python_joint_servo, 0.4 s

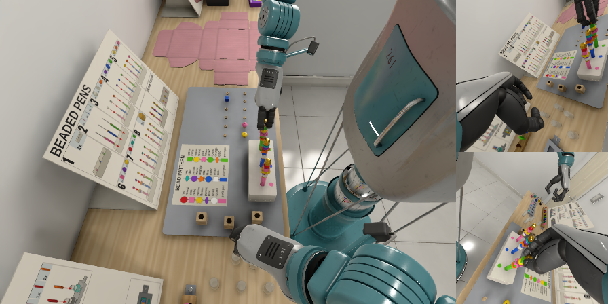R joints 110 27 -126 121 68 -24 30, 361 -16 175, -1 0 -100, 24 97 0, 6, tips 15 36 124, 24 55 126, 7 59 125. L joints 83 88 -90 130 73 -45 16, 393 312 212, 0 -1 -100, -86 51 0, 13, tips 17 -27 106, 17 -66 107, 6 -44 74. Torso joints 360. Base. Camera 438 398 660, 2 -55 -84, -100 -3 -1
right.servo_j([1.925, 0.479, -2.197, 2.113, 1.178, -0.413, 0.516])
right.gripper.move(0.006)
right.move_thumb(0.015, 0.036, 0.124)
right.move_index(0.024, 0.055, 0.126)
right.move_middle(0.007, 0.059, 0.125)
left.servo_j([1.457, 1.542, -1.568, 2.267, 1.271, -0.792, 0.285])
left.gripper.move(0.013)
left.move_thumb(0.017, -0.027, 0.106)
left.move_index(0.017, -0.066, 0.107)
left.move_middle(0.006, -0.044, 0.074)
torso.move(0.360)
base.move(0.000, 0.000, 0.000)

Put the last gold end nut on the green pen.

right.servo_j([1.699, 0.502, -1.956, 2.271, 0.701, -1.015, 1.321])
right.gripper.move(0.000)
right.move_thumb(0.016, 0.047, 0.121)
right.move_index(0.023, 0.050, 0.125)
right.move_middle(0.006, 0.052, 0.122)
left.servo_j([1.458, 1.543, -1.566, 2.267, 1.274, -0.794, 0.284])
left.move_thumb(0.017, -0.028, 0.106)
left.move_middle(0.006, -0.044, 0.073)
torso.move(0.359)
